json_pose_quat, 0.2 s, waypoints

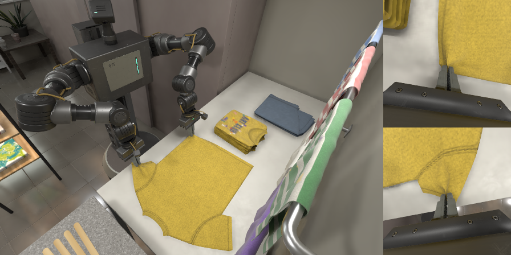R 514 -237 855, 17 2 -98, 7 -100 0, 4. L 560 77 855, 18 1 -98, 7 -100 1, 4. Base. Camera 1041 -470 1649, -46 52 -72, 72 69 4
{"right": {"position": [0.514, -0.237, 0.855], "rotation": [0.005, -0.996, -0.034, -0.088], "gripper": 0.004}, "left": {"position": [0.560, 0.077, 0.855], "rotation": [0.000, -0.995, -0.036, -0.089], "gripper": 0.004}, "base": [0.000, 0.000, 0.000]}

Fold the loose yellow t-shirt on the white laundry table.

{"right": {"position": [0.489, -0.238, 0.857], "rotation": [0.005, -0.996, -0.034, -0.082], "gripper": 0.006}, "left": {"position": [0.537, 0.076, 0.857], "rotation": [0.002, -0.996, -0.036, -0.079], "gripper": 0.000}}
